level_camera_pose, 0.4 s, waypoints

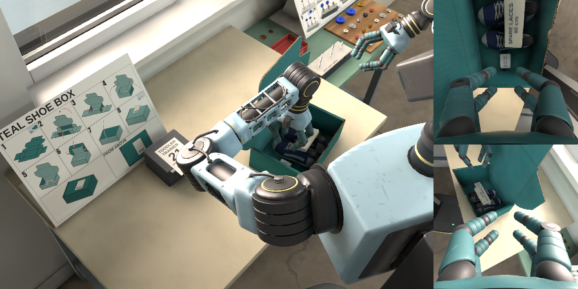R 413 832 950, -72 69 -13, -41 -26 87, 26, tips 19 -21 131, 19 21 131, -19 21 131, -19 -21 131. L 206 940 754, 2 100 2, 82 0 -58, 30, tips 18 23 131, 19 -23 131, -19 -23 131, -19 23 131. Base. Camera 1866, 1 79 61, 100 -1 0
R603708487428569487459474587026t500500500i500500500m500500500r500500500 L552735439502600502582500442030t500500500i500500500m500500500r500500500 B500500500

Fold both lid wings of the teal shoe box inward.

R601705492434572477440468573025t500501500 L551733438500600500582500443031t500500499
